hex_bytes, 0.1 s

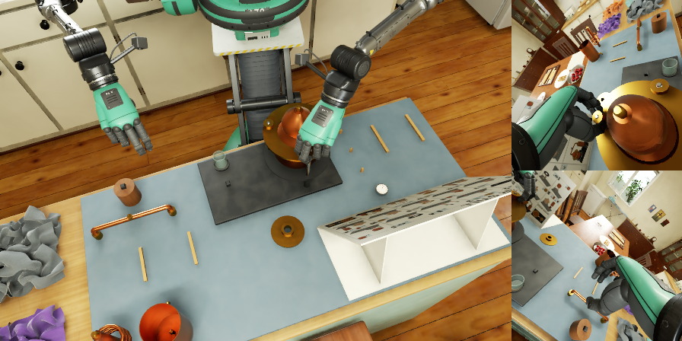R -301 676 496, 6 99 -13, 46 -14 -88, 37, tips 15 21 124, 24 73 125, 6 72 125, -10 40 66, -21 39 59. L 79 740 496, 0 100 0, 59 0 81, 19, tips 15 -30 124, 24 -64 125, 6 -64 125, -10 -40 65, -22 -39 58. Base. Camera 929, -6 85 52, 100 7 0

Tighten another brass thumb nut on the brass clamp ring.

8008008008008008009E28008008008008008008008008008008008008008008008017FA7FE80B7F88F3F8080081880F8007F18098008008008008007EF8077F97EF800800800
